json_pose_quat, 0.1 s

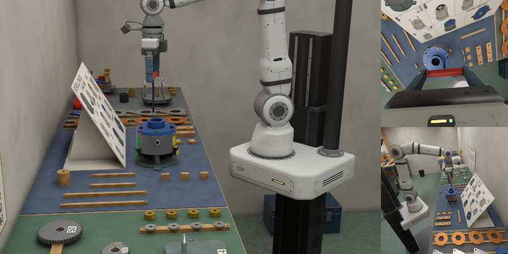R 385 -240 273, 0 0 -100, -80 -60 0, 89. Base. Camera 1477 1013 611, -68 -67 -29, -71 71 1
{"arm": {"position": [0.385, -0.240, 0.273], "rotation": [0.001, 0.893, -0.450, -0.001], "gripper": 0.089}, "base": [0.000, 0.000, 0.000]}

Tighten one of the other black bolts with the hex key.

{"arm": {"position": [0.402, -0.234, 0.289], "rotation": [0.001, 0.971, -0.239, 0.000], "gripper": 0.079}}
